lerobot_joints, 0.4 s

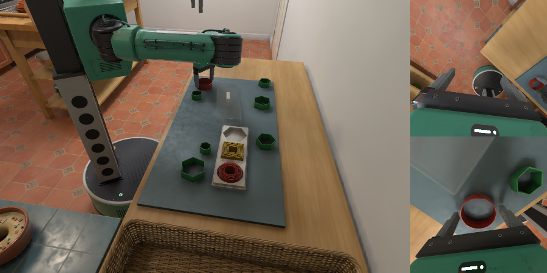R joints 93 38 -107 119 -96 75 -31, 472 -131 843, 0 0 -100, -92 -38 0, 96. L joints 110 50 -95 95 104 -99 46, 602 294 1080, 0 0 -100, 0 -100 0, 110. Torso joints 579. Base. Camera 42 -1161 1448, 29 69 -66, 92 -39 0
{"right_j1.pos": 92.5, "right_j2.pos": 38.2, "right_j3.pos": -107.1, "right_j4.pos": 119.3, "right_j5.pos": -96.1, "right_j6.pos": 75.4, "right_j7.pos": -31.0, "right_grip.pos": 87, "left_j1.pos": 109.9, "left_j2.pos": 49.6, "left_j3.pos": -95.4, "left_j4.pos": 94.9, "left_j5.pos": 103.7, "left_j6.pos": -98.5, "left_j7.pos": 45.8, "left_grip.pos": 100, "t1.pos": 578.7, "forward.pos": 0.0, "left.pos": 0.0, "turn_left.pos": 0.0}

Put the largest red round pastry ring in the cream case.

{"right_j1.pos": 92.5, "right_j2.pos": 38.2, "right_j3.pos": -107.0, "right_j4.pos": 119.3, "right_j5.pos": -96.0, "right_j6.pos": 75.5, "right_j7.pos": -31.0, "right_grip.pos": 69, "left_j1.pos": 109.9, "left_j2.pos": 49.6, "left_j3.pos": -95.4, "left_j4.pos": 94.9, "left_j5.pos": 103.7, "left_j6.pos": -98.5, "left_j7.pos": 45.8, "left_grip.pos": 100, "t1.pos": 578.7, "forward.pos": 0.0, "left.pos": 0.0, "turn_left.pos": 0.0}
